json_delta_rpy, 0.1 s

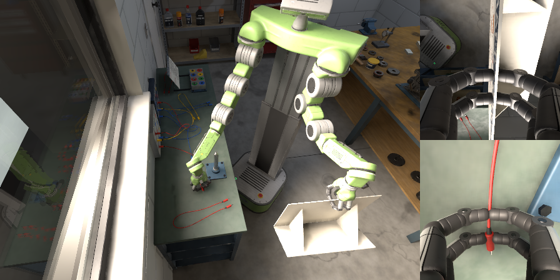R 585 -115 -3, -8 4 -100, -90 42 9, 0, tips 19 -7 129, 18 5 130, -18 9 129, -18 -11 129. L 366 494 285, 0 1 -100, 70 72 1, 0, tips 18 13 129, 18 -2 129, -18 -2 129, -18 13 130. Base. Camera 1043 353 1250, -48 -41 -78, -65 76 -1

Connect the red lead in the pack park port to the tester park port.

{"right": {"position": {"x": 0.0, "y": 0.1, "z": 7.3}}}
